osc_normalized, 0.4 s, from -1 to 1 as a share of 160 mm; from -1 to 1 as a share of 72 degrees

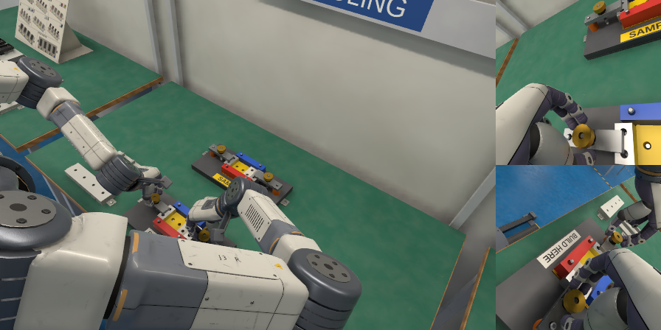R 415 -107 79, 0 0 -100, -25 97 0, 33, tips 15 23 124, 24 71 126, 7 71 125, -10 40 66, -22 39 60. L 414 92 79, 0 -1 -100, -86 -51 1, 33, tips 15 -23 124, 24 -71 126, 7 -71 125, -10 -40 66, -22 -39 60. Base. Camera 74 -478 832, 58 42 -70, 62 -78 4

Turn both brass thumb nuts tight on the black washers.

[0.003, -0.001, 0.005, 0.001, 0.001, 0.265, 0.31, 0.000, 0.000, 0.000, 0.000, 0.000, 0.000, 0.000, 0.000, 0.000, 0.000, 0.000, 0.000, 0.000, 0.000, 0.000, -0.003, -0.002, 0.002, 0.003, 0.000, 0.254, 0.31, 0.000, 0.000, 0.000, 0.000, 0.000, 0.000, 0.000, 0.000, 0.000, 0.000, 0.000, 0.000, 0.000, 0.000, 0.000, 0.000, 0.000, 0.000]
